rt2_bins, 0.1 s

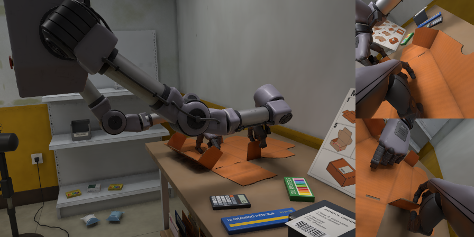R 664 -125 49, 16 -5 -99, 32 95 0, 9, tips 16 28 108, 22 60 109, 5 43 74, -11 40 66, -27 37 59. L 528 6 4, 1 -1 -100, -28 96 -1, 40, tips 15 -7 110, 24 -80 112, 5 -44 75, -11 -40 66, -27 -37 60. Base. Camera -65 -916 387, 44 87 -21, 89 -46 -5

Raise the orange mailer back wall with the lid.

0 128 128 128 128 128 128 248 128 129 128 128 127 128 128 128 128 128 128 128 128 128 128 128 128 128 128 128 128 131 128 128 128 128 128 128 128 128 128 128 128 128 128 128 128 128 128 128
